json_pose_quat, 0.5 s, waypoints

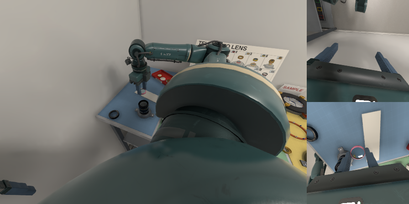R 351 -395 941, 0 -1 -100, 4 -100 1, 40. L 347 152 958, 1 1 -100, 0 100 1, 110. Base. Head -58 47. Camera 72 -67 1303, 36 -58 -73, -85 -53 0
{"right": {"position": [0.351, -0.395, 0.941], "rotation": [0.005, 1.000, 0.020, 0.001], "gripper": 0.040}, "left": {"position": [0.347, 0.152, 0.958], "rotation": [0.003, 0.000, 1.000, 0.005], "gripper": 0.110}, "base": [0.000, 0.000, 0.000], "head": [-1.008, 0.821]}

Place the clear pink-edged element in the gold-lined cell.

{"right": {"position": [0.296, -0.329, 0.958], "rotation": [0.002, 0.928, 0.372, -0.004], "gripper": 0.030}}
